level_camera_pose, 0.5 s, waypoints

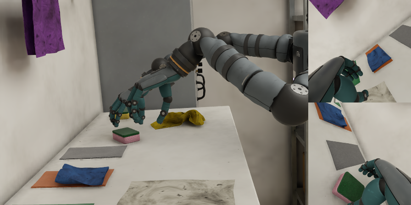R -115 334 1385, -22 97 11, -85 -13 -51, 82, tips 15 -2 124, 21 96 126, 4 95 125, -12 96 122, -28 95 107. L -30 227 970, -17 99 2, 98 17 -11, 36, tips 15 -21 124, 21 -72 125, 4 -72 125, -12 -73 122, -27 -75 110. Camera 401, -2 19 98, 100 8 0
R471584596478597511415487449082t500500500i500500500m500500500r500500500l500500500 L492557492483599502598517489036t500500500i500500500m500500500r500500500l500500500

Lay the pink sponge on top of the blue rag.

R469594598478597511415486449080t500501500i500498500m500499500r500499500l500501499 L492557493483599502598517489036t500501500
